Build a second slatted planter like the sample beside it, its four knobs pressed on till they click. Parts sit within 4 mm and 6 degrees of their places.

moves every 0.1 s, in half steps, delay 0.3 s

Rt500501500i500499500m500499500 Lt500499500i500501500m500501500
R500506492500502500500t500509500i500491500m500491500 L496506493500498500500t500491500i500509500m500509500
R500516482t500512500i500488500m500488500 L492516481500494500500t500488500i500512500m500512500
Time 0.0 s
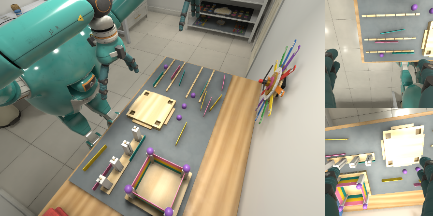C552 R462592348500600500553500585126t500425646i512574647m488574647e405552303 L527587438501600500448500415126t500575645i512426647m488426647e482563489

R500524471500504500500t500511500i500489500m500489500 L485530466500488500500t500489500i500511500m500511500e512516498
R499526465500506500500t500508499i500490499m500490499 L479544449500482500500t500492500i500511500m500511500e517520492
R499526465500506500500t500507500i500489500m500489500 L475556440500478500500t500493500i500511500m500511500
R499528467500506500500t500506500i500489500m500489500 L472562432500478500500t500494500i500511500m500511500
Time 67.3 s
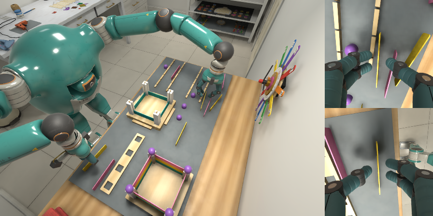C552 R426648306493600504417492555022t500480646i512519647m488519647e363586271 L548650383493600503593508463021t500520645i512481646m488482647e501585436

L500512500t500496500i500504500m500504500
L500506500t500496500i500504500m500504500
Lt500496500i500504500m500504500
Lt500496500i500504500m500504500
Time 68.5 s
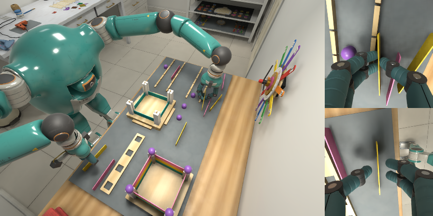C552 R426648306493600504417492555022t500480646i512519647m488519647e363586271 L547653383493600503593508463000t500509646i512492647m488493647e501587437

L458410484500504500500e487446507
L436418474500504500500e482442514
L420434469502504500500
L411450465502506500500
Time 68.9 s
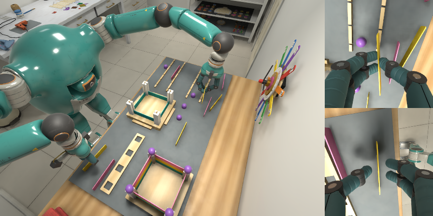C552 R426648306493600504417492555022t500480646i512519647m488519647e363586271 L544637381493600502592507461000t500507645i512492646m488494647e500580437

L404462462500506500500
L400476461
L400488461500504502500
L404504462500504502500
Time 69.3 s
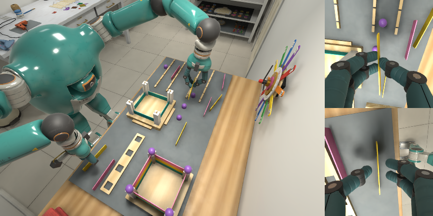C552 R426648306493600504417492555022t500480646i512519647m488519647e363586271 L526624375494600503591507458000t500507645i512492646m488494647e497569440

L415516464500504500500e491486486
L442526477
L471530488
L491520496
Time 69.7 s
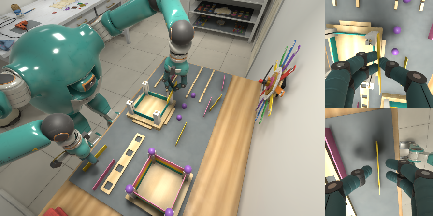C552 R426648306493600504417492555022t500480646i512519647m488519647e363586271 L505622367493600504589508456000t500507645i512492646m488494647e494565439

hold
L500500500
hold
R500502500t500505500i500496500m500496500 L500502500500502500500
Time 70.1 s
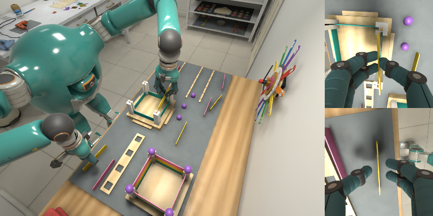C552 R426648306493600504417492555022t500480646i512519647m488519647e363586271 L499627364494600504589507455000t500507645i512492646m488494647e494564437

R502512502t500506500i500495500m500495500 L502504500498510502500
R503522504t500506500i500495500 L502506500498516502500
R501526504500502500500t500506500i500495500m500495500 L502508500500512500500
R498526502t500506500i500495500m500495500 L500510500
R498522500t500506500i500495500m500495500 L498512500
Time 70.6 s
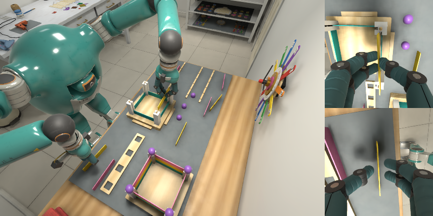C552 R426650306493600504417492555014t500484646i512516647m488516647e363586271 L499628364493600503587508451000t500507645i512492646m488494647e494565437

R500514500t500506500i500495500m500495500 L500512500
Ri500495500m500495500 L500514500
Rt500501500i500495500m500495500 L500518500
Rt500504498i500497499m500497499 L500528500
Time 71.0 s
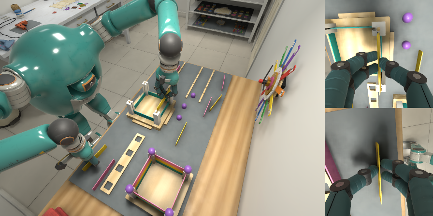C552 R426655306493600504417492555002t500491646i512510647m488511647e364588270 L499630364493600504585508448000t500507645i512492646m488494647e495566437

R500502500t500511494i500493496m500494496 L500538500
Rt500517491i500490494m500490494 L500544500
Rt500517491i500489494m500489494 L500542498
L500532500
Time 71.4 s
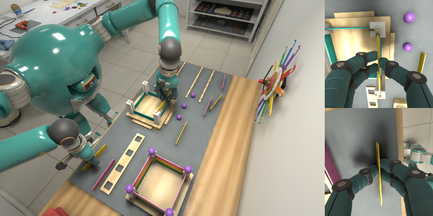C552 R426655306493600504417492555000t500492646i512508647m488508647e364588270 L499635364493600504585508448000t500507645i512492646m488494647e496568437

Rt500515492 L500520500
L500508500
hold
L500502500
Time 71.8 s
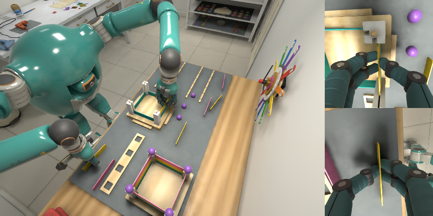C552 R426655306493600504417492555000t500494645i512508646m488508646e364589270 L499643364493600504585508448000t500507645i512492646m488494647e497571436

hold
R500498500 Lt500489494i500507497m500510495
R500484500 Lt500496498i500502499m500503498
R500468500 Lt500501500i500499500m500499500
R503450504 L500500500t500502500i500498500m500498500
R506438509500498500500 Lt500503500i500497500m500497500
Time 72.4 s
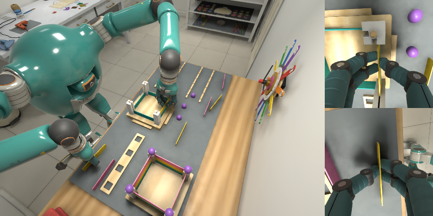C552 R426655306493600504417492555000t500494645i512508646m488508646e364588270 L499643364493600504585508448000t500507645i512492646m488494646e497572436

R519430531500496500500e533470510 Lt500504500i500496500m500496500
R532428557500496500500e562470514 L502496500t500511500i500490500m500489500
R542436575498496500500 L502482500t500509500i500493500e494486501
R546446583500496500500 L500466500i500495500
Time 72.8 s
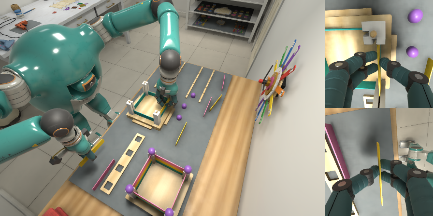C552 R427643308494600504417492555000t500494645i512508646m488508646e364586271 L499643364493600504585508448003t500510645i512489646m488492646e497572436

R548456586500496500500 L498442500
R549464588500496500500 L506426501
R551470592500496500500e596478550 L535434501498498498500i500499500
R553472591500496500500e592474559 L567456498
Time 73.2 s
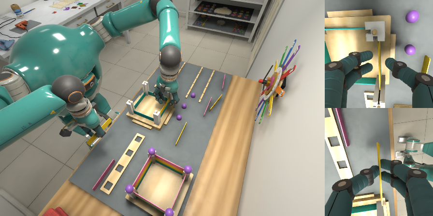C552 R437630324494600504415493552000t500494645i512508646m488508646e380580274 L499638364493600504585508448020t500519645i512482646m488482646e496570436

R553478591500496500500e584480560 L587488498499496496500
R554484593502496500500e581486567 L595514497499496496500
R554488593502496500500e576486574 L598532498497496496500
R552494593500496500500e569486578 L596540499497494496500
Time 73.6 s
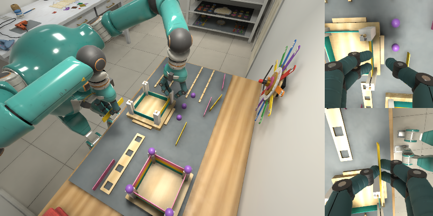C552 R448623344493600503413493550000t500494645i512508646m488508646e401575285 L509626364494600502586506449021t500520645i512481646m488481646e495566437

R549506590500496498500 L594546499499494494500
R545518579502496498500 L587552496499496494500
R531528551 L575560497497496495500
R515530523 L561562498497496495500
